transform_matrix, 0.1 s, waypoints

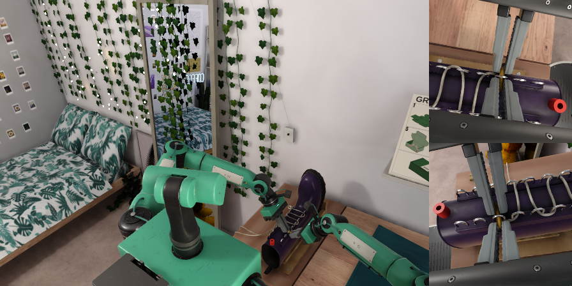R 554 -43 898, 0 74 -67, 100 0 0, 6. L 554 -5 909, 0 -52 -85, -100 0 0, 6. Base. Camera -308 -469 1903, 63 58 -51, 63 -77 -10
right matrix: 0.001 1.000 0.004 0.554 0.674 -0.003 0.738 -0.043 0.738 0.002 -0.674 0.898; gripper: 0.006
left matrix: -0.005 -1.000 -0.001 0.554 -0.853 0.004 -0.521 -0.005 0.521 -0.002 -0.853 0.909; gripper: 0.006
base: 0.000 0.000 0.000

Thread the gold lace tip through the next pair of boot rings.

right matrix: 0.006 1.000 0.006 0.554 0.674 -0.009 0.739 -0.043 0.739 0.000 -0.674 0.897; gripper: 0.000
left matrix: 0.007 -1.000 -0.001 0.554 -0.853 -0.006 -0.522 -0.004 0.522 0.005 -0.853 0.910; gripper: 0.000
